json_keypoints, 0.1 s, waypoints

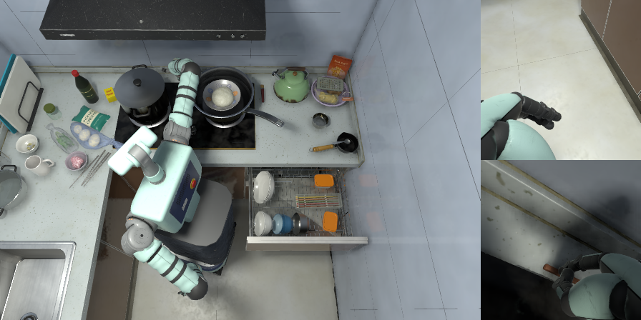R 283 -716 831, 8 34 -94, -8 -93 -35, 0, tips 27 66 79, 25 91 102, 5 33 54. L -61 329 577, 62 -11 -78, 41 -80 44, 81, tips 13 10 103, 18 -89 104, 3 -89 105. Base. Camera -403 360 2390, 12 -41 -91, -96 -29 0
{"right": {"points": [273.6, -757.4, 943.0, 283.6, -707.0, 834.1, 282.0, -725.7, 827.2], "thumb": [27.4, 65.9, 79.1], "index": [24.7, 91.0, 102.4], "middle": [4.6, 33.3, 54.1]}, "left": {"points": [-135.4, 341.3, 670.8, -40.4, 288.4, 599.3, -81.7, 369.0, 555.5], "thumb": [12.7, 10.3, 103.3], "index": [17.8, -89.0, 104.3], "middle": [3.4, -89.5, 105.3]}, "base": [0.0, 0.0, 0.000]}

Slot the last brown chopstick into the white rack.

{"right": {"points": [283.4, -759.8, 939.5, 302.8, -704.7, 834.2, 302.1, -723.0, 826.3], "thumb": [27.3, 65.8, 79.1], "index": [25.9, 90.2, 102.7], "middle": [4.6, 33.4, 54.3]}, "left": {"points": [-134.3, 341.1, 671.8, -40.0, 287.7, 599.7, -81.3, 368.3, 556.1]}, "base": [0.0, 0.2, 0.001]}
